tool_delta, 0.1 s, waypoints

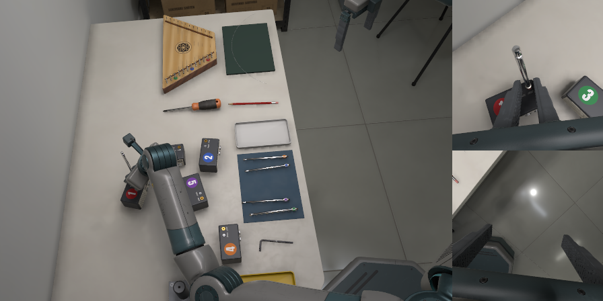R 362 913 945, 0 100 0, 77 0 64, 128. L -323 1057 547, -49 83 28, 49 -1 87, 22. Camera 1126, -4 86 51, 100 4 0

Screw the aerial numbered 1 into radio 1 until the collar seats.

R500501501500500500500 L503503500544501437500
